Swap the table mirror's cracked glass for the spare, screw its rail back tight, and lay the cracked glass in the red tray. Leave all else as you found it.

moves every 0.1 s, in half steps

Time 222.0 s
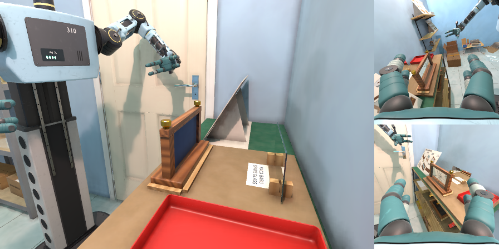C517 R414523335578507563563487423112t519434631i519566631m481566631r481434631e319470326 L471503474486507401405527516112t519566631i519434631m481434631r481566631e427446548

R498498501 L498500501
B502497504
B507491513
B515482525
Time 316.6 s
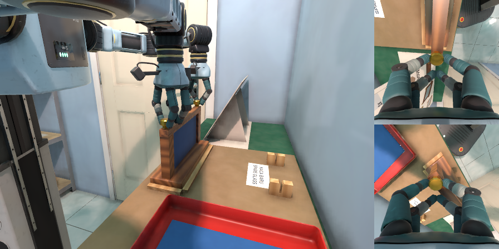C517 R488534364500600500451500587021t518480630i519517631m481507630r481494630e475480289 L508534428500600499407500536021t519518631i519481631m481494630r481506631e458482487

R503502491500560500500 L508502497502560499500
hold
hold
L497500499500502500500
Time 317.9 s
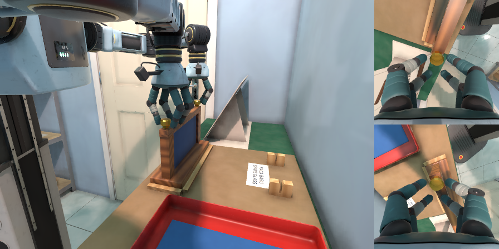C517 R487534365500600500417500555035t518474631i519524631m481518631r481482631e476481289 L506534428500600500401500489037t519526631i519474631m481481631r481518631e457482487

R474498508500346500500t500503500i500500501r500492500e503490505 L475500493500346500500t500498500i500502500
R475500503500344500500i500499500 L477500487500344500500m500497500e500498500
R476500497500344500500 L480500482500344500500
R477500491501344502500 L485498479500344500500
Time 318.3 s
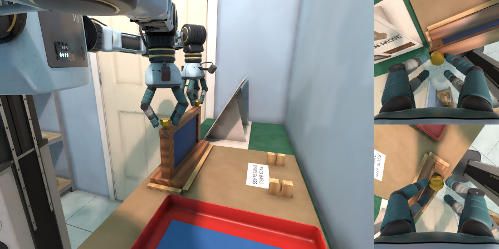C517 R483534366500600500402500481031t518477631i519524631m481523631r481477631e476479290 L503534427500600500437500423032t519524631i519476631m481477631r481523631e457483488

R477500487500344500500m500501501 L489500476500344500500
R480498482500344500500 L495498475500344500500
R484498480500344500500 L499498474500344500500
R489498476500346500500 L506498477500344500500
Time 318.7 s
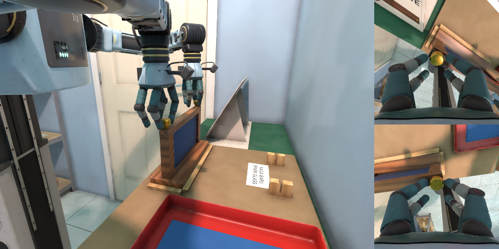C517 R480534363500600500464500407031t518477631i519524631m481524631r481477631e474479287 L502534423500600500531500405031t519524631i519476631m481477631r481523631e458484486

R493500476500346500500 L511500478500344500500
R500500476500344500500 L515500483500344500500
R506500477500344500500e488494479 L517500486500344500500e515502483
R511500478500344500500e489492484 L520498491502344499500e515500483
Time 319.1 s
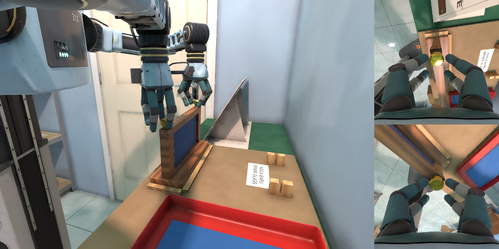C517 R480534360500600500540500408031t518477631i519524631m481524631r481477631e472480283 L504534420499600500589500454031t519524631i519476631m481477631r481523631e461485483

R514500481500344500500 L521498495502344499500e511498488
R517500486500344500500 L521498502500344500500
R520498491500344500500 L522500507500344500500
R522498497500344500500 L518500512500346500500
